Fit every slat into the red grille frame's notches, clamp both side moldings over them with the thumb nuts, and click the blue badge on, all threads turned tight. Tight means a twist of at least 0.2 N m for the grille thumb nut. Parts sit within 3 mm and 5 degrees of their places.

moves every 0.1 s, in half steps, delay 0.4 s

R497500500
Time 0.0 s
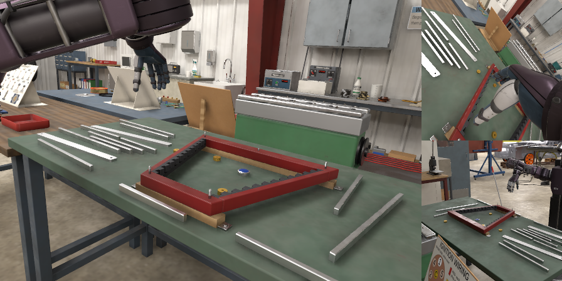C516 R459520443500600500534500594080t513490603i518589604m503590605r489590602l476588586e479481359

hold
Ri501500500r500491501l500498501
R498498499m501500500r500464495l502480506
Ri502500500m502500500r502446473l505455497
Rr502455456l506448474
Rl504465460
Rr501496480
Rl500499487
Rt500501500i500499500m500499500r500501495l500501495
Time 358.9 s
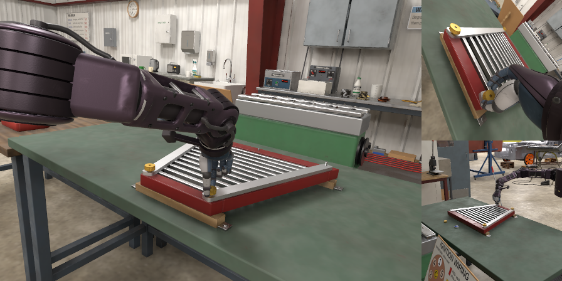C516 R503565392500600500513500599029t513518604i520560605m506560605r492534556l482533549e456507324

R497498500
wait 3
R497498500
hold
hold
R472498491
R459496481
R506496477
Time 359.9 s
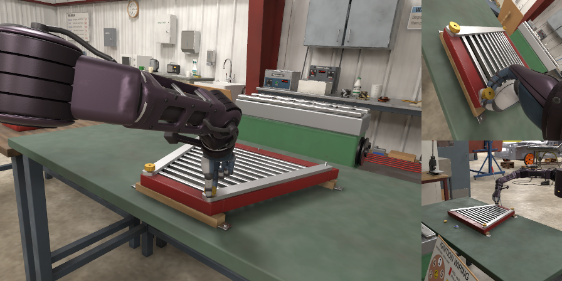C516 R504565391500600500513500599028t513519604i520560605m506560605r492534556l482533549e456507324

R562498487
R562500516
R522502542m499494498
R470500543498500499500m500499500e501484508
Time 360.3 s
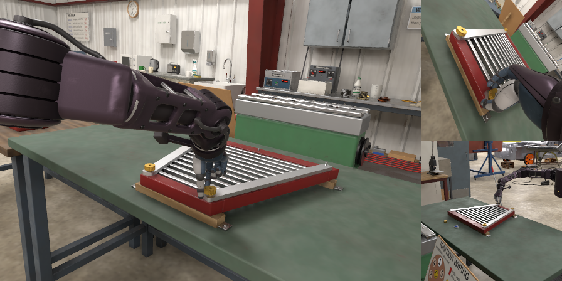C516 R499564389500600501513499599030t513519604i520560605m506563606r492534556l482533549e454506319

R438496523498500499500
R437496485
R459496461t508506500
R523500460
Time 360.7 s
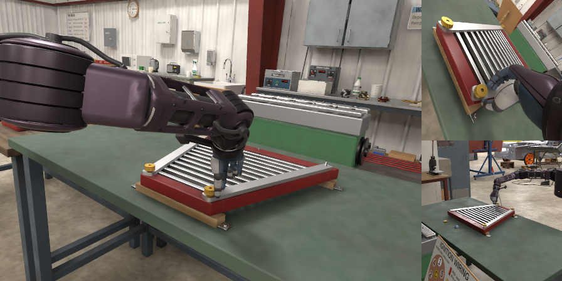C516 R508565393500600500513500599029t513518604i520560605m505559605r492534556l482533549e457509328

R573500480t501501500
R566502514
R523504540t499500500m499495499
R469500542m499499500
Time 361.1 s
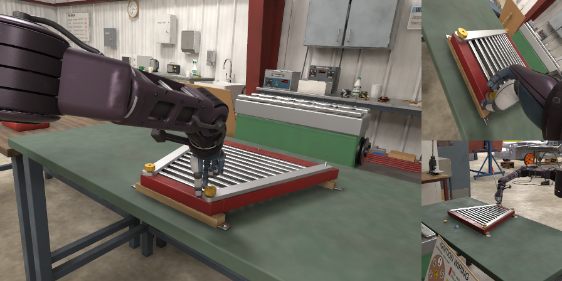C516 R499564389500600500513500599029t513518604i520560605m506560606r492534556l482533549e455506319

R436496521e495478469
R437496485e486480446
R460496463t508506500e485492448
R525498461t503503500e495506487
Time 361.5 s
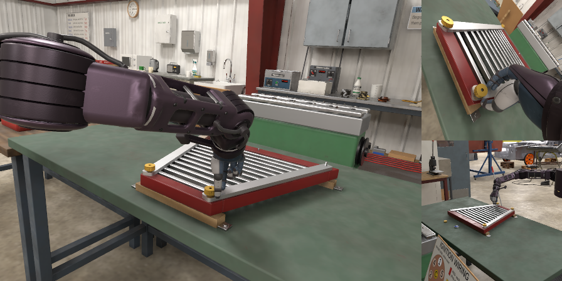C516 R508565393499600500513500599029t513518604i520560605m506560605r492534556l482533549e457509328

R573500480t501501500
R566502514m499496499
R520502541m500496498
R466498542m500499499
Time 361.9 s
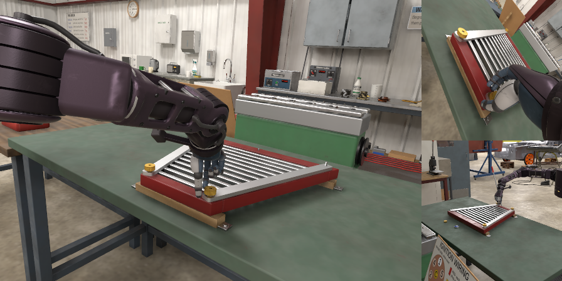C516 R499564389500600500513500599030t513518604i520560605m505561606r492534556l482533549e455506320

R436496521
R437498485
R460496463t507507500e485488448
R523498460e496502488
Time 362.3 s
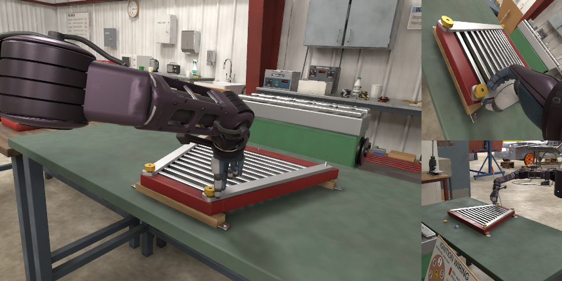C516 R508565393499600500513500599029t513518604i520560605m505560605r492534556l482533549e457509328

R573500480t500501500e514516544
R566504514
R524502539m499495499
R469500542m500499500
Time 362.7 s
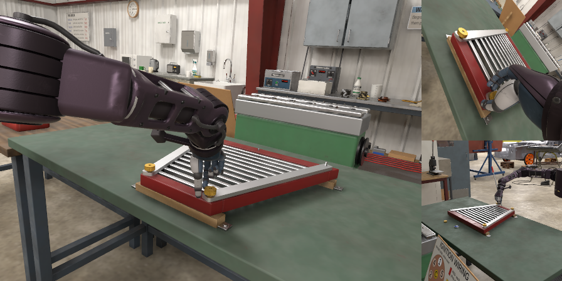C516 R499564389500600500513500599029t513518604i520560605m505560605r492534556l482533549e455506319

R436496521
R437496485
R460498463t510506500
R525500461
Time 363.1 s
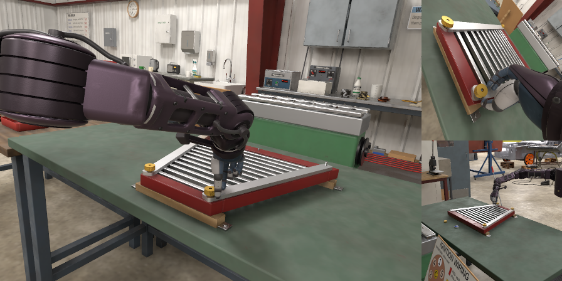C516 R508565393499600500513500599029t512519604i520560605m505560605r492534556l482533549e457508328

R573500480t501501500
R565502516e515510559
R521502539t499500500m499495499
R469498542m500499500
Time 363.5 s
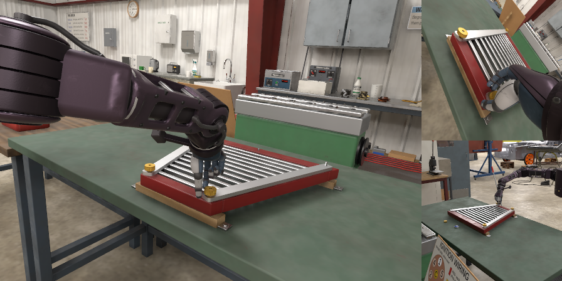C516 R499565389500600500513500599029t513518604i520560605m505561605r492534556l482533549e455506320

R437494520
R437496485
R459498464t509506500
R525498461
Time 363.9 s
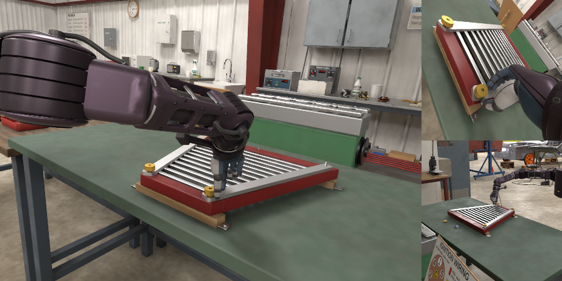C516 R508565393499600500513500599029t513518604i520560605m505560605r492534556l482533549e457508328

R573500480t501501500
R563502515e518510561
R521504539m499495499
R469498542m500499500
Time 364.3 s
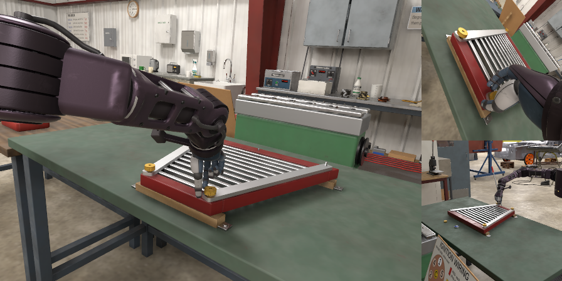C516 R499565389500600500513500599029t513518604i520560605m505561605r492534556l482533549e455506320

R436496521
R437496485t503502500
R459496464t509507500
R525498461
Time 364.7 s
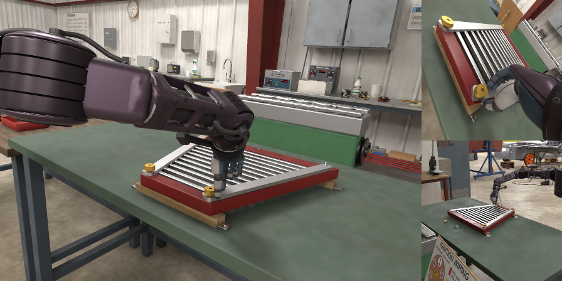C516 R508565393499600500513500599029t513518604i520560605m505560605r492534556l482533549e457508328

R573500480t500501500
R564502513
R521502539m499495498e511500544
R467500540m500499499e503484507
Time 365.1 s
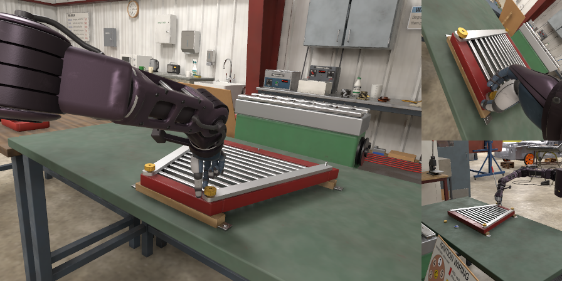C516 R499565389500600500513500599029t513518604i520560605m506560606r492534556l482533549e455505320

R436496521
R439494487t503502500
R462498464t509507500
R525498461t503503500
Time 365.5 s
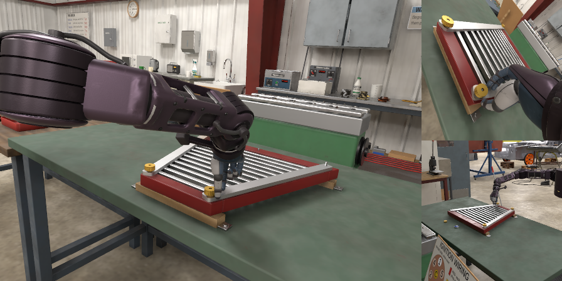C516 R508565393499600500513500599029t512518604i520560605m505560605r492534556l482533549e457508328

R571500479t501501500
R563502515
R523502540m499494500
R469498542m499499500e503484507
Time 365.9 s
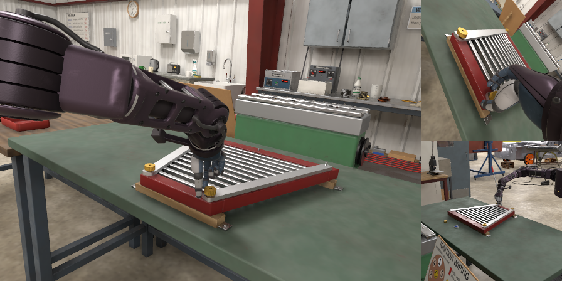C516 R499565389500600500513500599029t513518604i520560605m506561605r492534556l482533549e455505320

R440496524
R460496494t503502500
R494498481t509506500
R513498482t504505499
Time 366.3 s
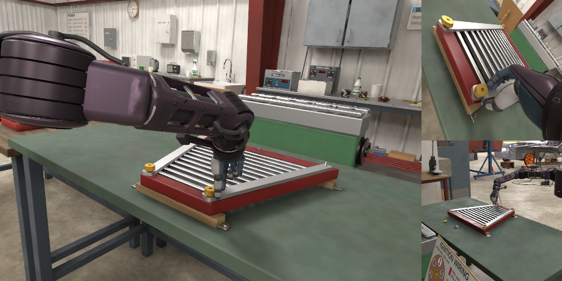C516 R508565393499600500513500599029t513518605i520560605m506560605r492534556l482533549e457508328

Rt501502500
Rt499500500
R497498500
hold
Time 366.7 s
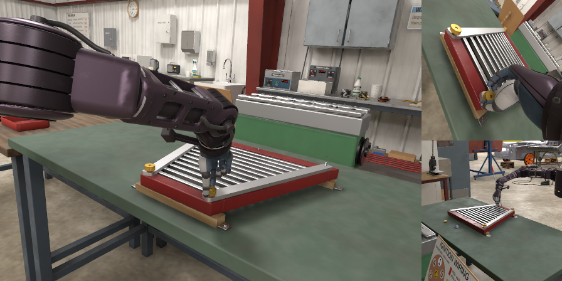C516 R503565392500600500513500599029t513518604i520560605m505560605r492534556l482533549e456506324

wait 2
Rt500504500i500496500m500496500
hold
Rt500504500i500496500m500496500
Rt500504500i500495500m500496500
Rt500504500m500495500
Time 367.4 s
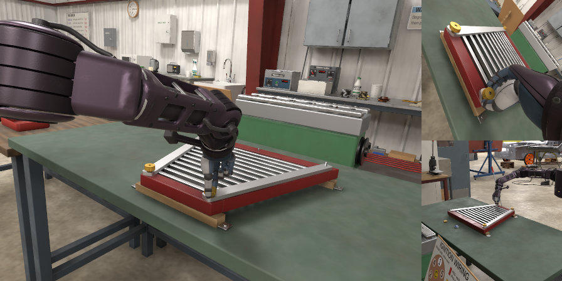C516 R504565391500600500513500599029t513519604i520560605m505560605r492534556l482533549e456506324

Rt500499500i500495500m500501500
Rt500505499i500498499m500497499
Rt501517495i499494498m500493497r500500498l501500499
Rt503525491i498490496m500488495l501500498
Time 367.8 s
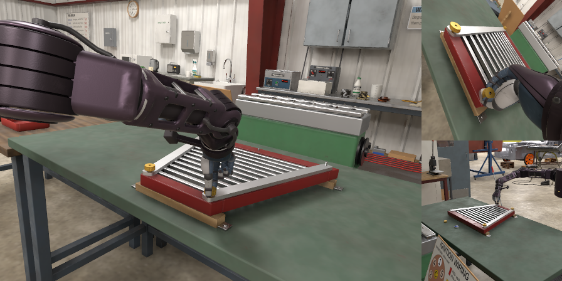C516 R503565391500600500513500599020t513522605i520555605m505556605r492534556l482533549e456506324

Rt502520493i498492497m500491496r500500497
Rt502520493i498490497m500489496l501500498
Rr500500498l500500498
Rt502520493r500500498
Rt502521493r500500498l500500498
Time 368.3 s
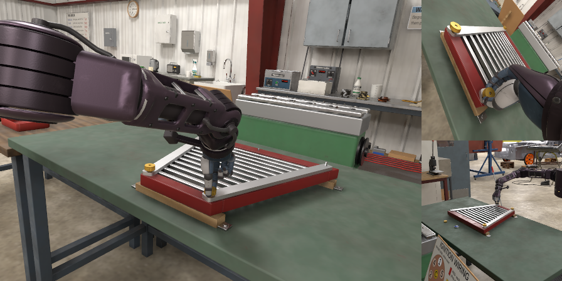C516 R503565391500600500513500599017t513525604i520553605m505555605r492534554l482533548e456506324

Rt502522492m499488495r500500498
Ri499489496r500500498l500501498
Rt502523491r500500498
R499498502500502500500r500500498
R499498502500514500500t503524491m499487495r499501498l500501499
R499498502500526500500t503525490
R497498500500532500500m500487494
R496498502500530500500t504526489i497489496m500486494r500501499l500501499
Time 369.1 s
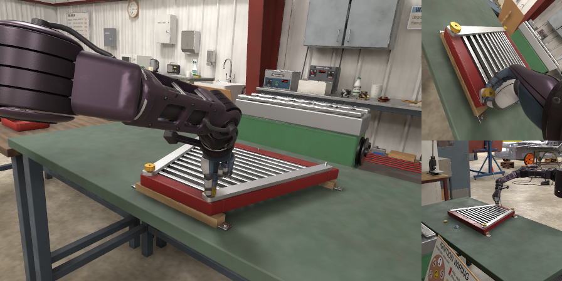C516 R503565391500600500513500599017t513524604i520553605m505555605r492534549l482534544e456506324

R498498503500528500500t504522492i497490497m500488495e496472495
R498498503500526500500t505519494i498492498m500489496r500501499
R499498502498524499500t507522492i498491497m500488495
R499498502500520500500t508525490i498490496m500487494r500501500
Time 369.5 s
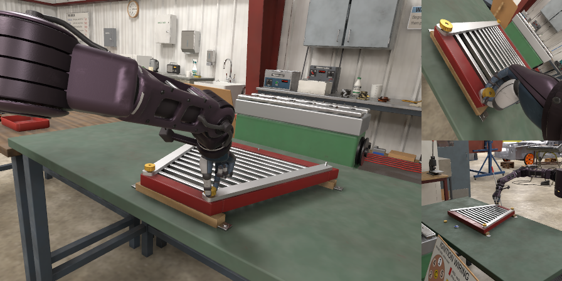C516 R503565391500600500528500596016t511525604i521552605m504555605r491535548l482535543e455504322

R499498502500520500500t509527488i497489495m500485493
R499498502500520500500
R499498502498520499500t510527489i497489496e499488502
R499498502500520500500
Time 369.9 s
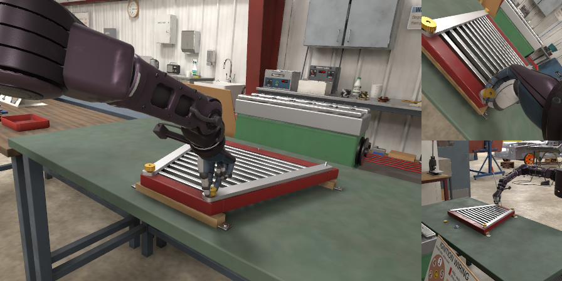C516 R503565391500600500545500589016t509524604i521552605m505555605r492536547l482535542e455499322

R499498502500516500500
R497498500500510500500t511528488e500500497
R497498500500508500500e500502497
R499498502500508500500e500504497
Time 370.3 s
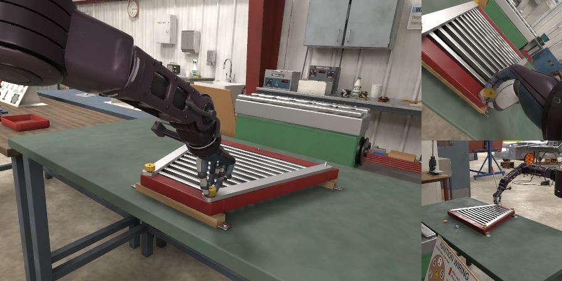C516 R503565391500600500556500583016t509525604i521551604m506555605r492536547l482535542e455496322

R499498502498508499500t512528488
R499498502500508500500
R499498502500508500500t513528488
R499498502500508500500
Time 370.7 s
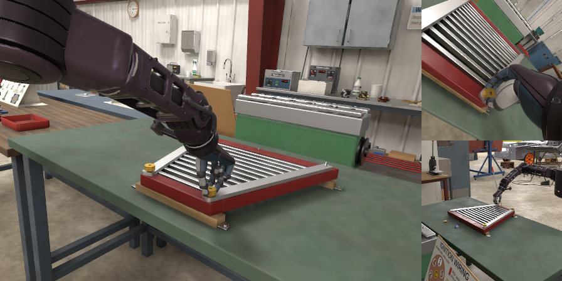C516 R503565391499600500563500578016t509525604i521551605m506556605r492536547l482535542e455496322

R499498502500508500500
R497498500500506500500t514528488i497488496
R499498502500506500500
R499498502498508499500
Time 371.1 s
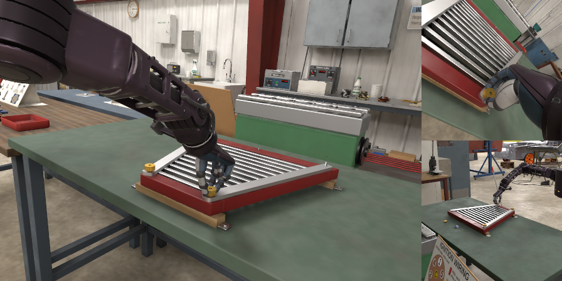C516 R503565391499600500567500575016t509525604i521551605m506555605r492536547l482535542e455495322

R498498503498508499500e500506497
R498498503500508500500
R497498500500508500500t514529487i496488495m498484493
R499498502500508500500
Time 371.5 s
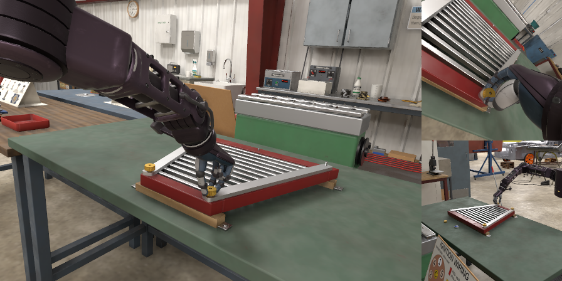C516 R503565391499600500569500572016t510524604i521552605m506555605r492536547l482535542e455495322

R499498502500508500500
R499498502500508500500
R499498502500508500500m501486494
R497498500500498500500
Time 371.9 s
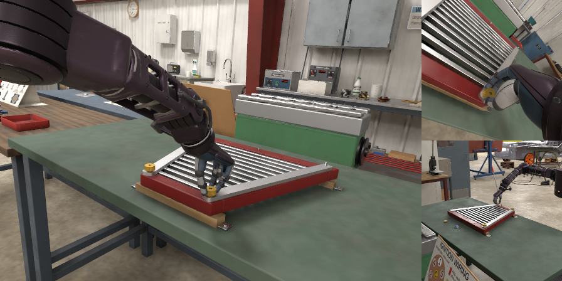C516 R503565391500600500573500569016t511524604i521552605m506555605r492536547l482535542e455496322

Rt502522491m500485493
R495498494t492507497i499489496m500486494
Rt491505498
R495498494t492506497
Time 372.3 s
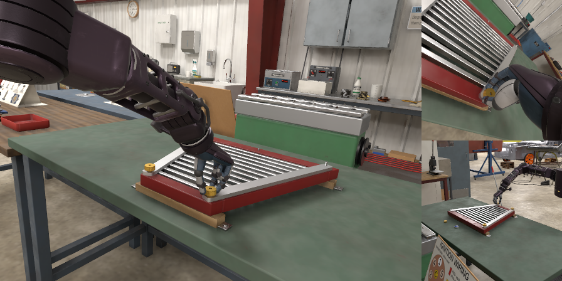C516 R503565392499600500576500565011t521529603i519551605m504555605r492536547l482535542e455496323

R495496494t493505498i499490496m499488495
R493488493t493494503i500498499m499496498r500499502l501499503
R493480493t491479506i501509501m500506500r500499503l501497504
R496480492500496500500t490471507i501514501m500511500r500499505l500499505
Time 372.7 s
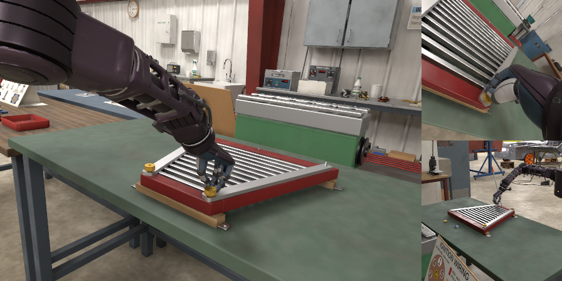C516 R504565393499600501574500567000t524545597i518549604m506552605r492536547l482535542e455496322

R496488495500492500500t491473505i501513501m499511500r500499504l500499503
R499494502498492499500t496486501m499508500
R499496504498492499500t498495500m500503500r500500502l500500501
R498496503500490500500r500500502l500500501
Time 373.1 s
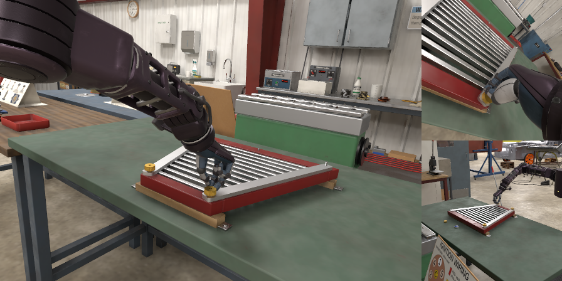C516 R503563392499600500574500567000t521541599i519550604m506554605r492535549l482534545e455495322

R497496500500484500500m500499500
R498494499500476500500l500500501
R500494500500468500500r500500501l500500501
R500496500500464500500
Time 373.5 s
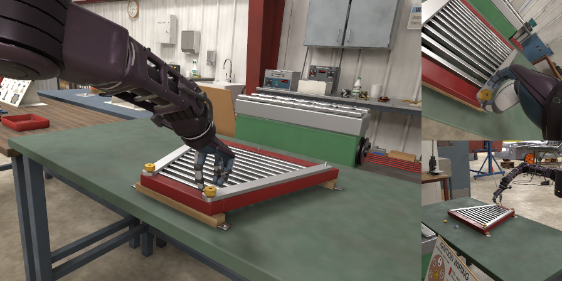C516 R503561391500600500571500571035t513516604i520563605m505564605r492534553l482533548e454495321

R499500502500460500500r500499501
R499500502500458500500
R500498500500460500500l501499501
R500498500498462499500
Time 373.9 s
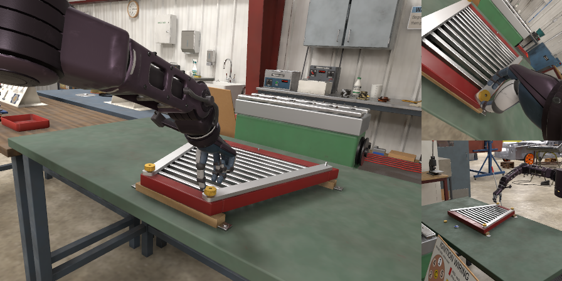C516 R504561391500600500558500581035t512515604i520563605m505563605r492534554l482533549e454497320

R498498499500466497500
R497498500501474498500
R497498500500482500500
R496500502500492500500
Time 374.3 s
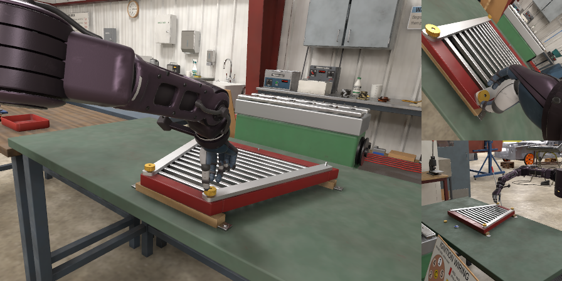C516 R504561391499600500533500594035t512515604i520563605m505563605r492534555l482533550e455503321

hold
hold
R498506499e502498501
R498514499e502498501
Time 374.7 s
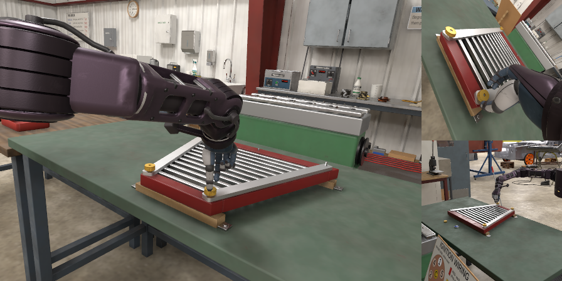C516 R504561391500600500515500599035t512515604i520563605m505563605r492533556l482532550e456506323

R497518500e500506503
R497518500
R497512500
hold
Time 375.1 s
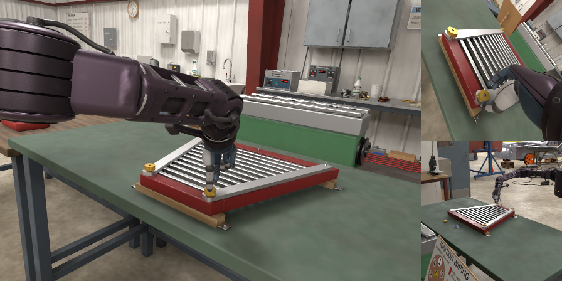C516 R504561391500600500514500599035t512515604i520563605m505563605r492533556l482532550e456506323

hold
hold
Rt500505500i500495500m500495500
hold
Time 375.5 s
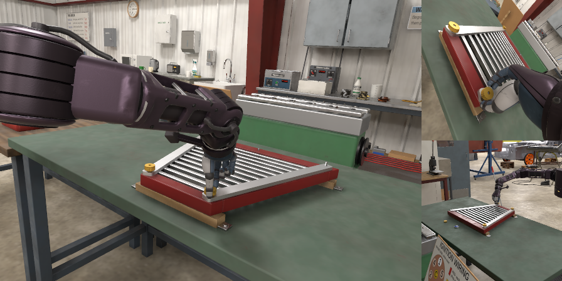C516 R504565391500600500514500599035t512515604i520563605m505563605r492533556l482532550e456507324

Ri500495500
Rt500504500i500494500m500496500
Rt500504500i500494500m500496500
Rt500504500i500494500m500496500
Rt500504500i500499499m500496500
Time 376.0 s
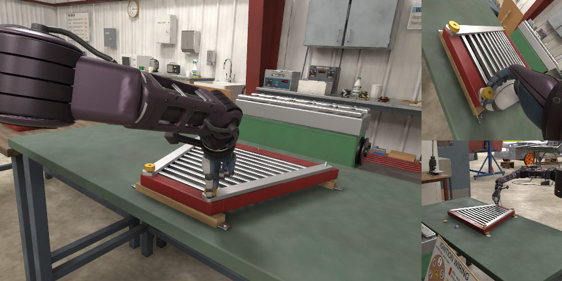C516 R504565391500600500514500599027t513519604i520559605m505559605r492533556l482532550e456507324

Rt500499500m500496500
Rt500501500i500497499m501500500
Rt501511497i499491498m500496498r500500499l500501499
Rt502522493i498487497m500492496r500500497l500500498
Rt503526491i498486496m499489495
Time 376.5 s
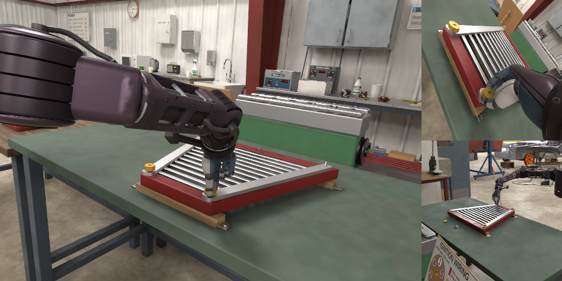C516 R504565391500600500514500599020t512522605i520555606m505555605r492533556l482532550e456507324

Rt503525491l501500498
Ri498485495r500500498l501500498
Rt504525490m500489495r500500498
Ri497484494r500500498l500500498
Rt504526489r500500498l500500498
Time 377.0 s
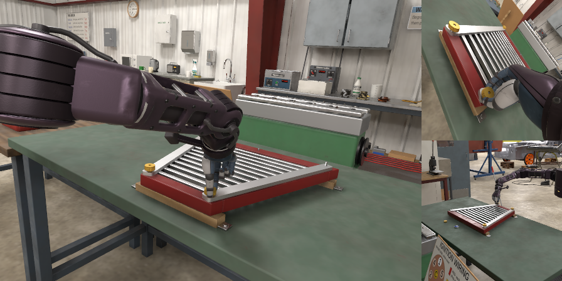C516 R504565391500600500514500599017t512524604i520554606m505553605r492533553l482533549e456507324

Rt504527489m499488495r500500498
Rr500500498l500500498
R496498502498502499500
R496498502500512500500
R496498502500524500500t505527489i496484494m500489495r500501499l500501499
R497498500500530500500
R497498500500532500500
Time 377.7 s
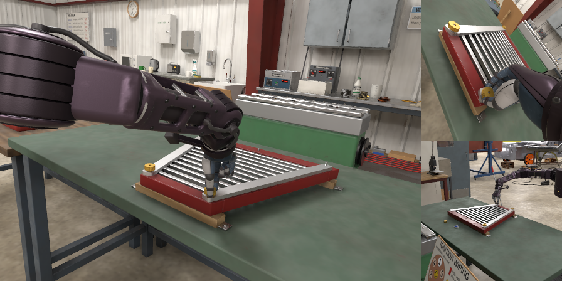C516 R504565391500600500514500599016t512524604i521554606m505553605r492533549l482533545e456507324

R497498500500528500500
R497498500498526499500t510527488m499487494r499501499l500501499
R497498500498524499500
R497498500500522500500e499474502
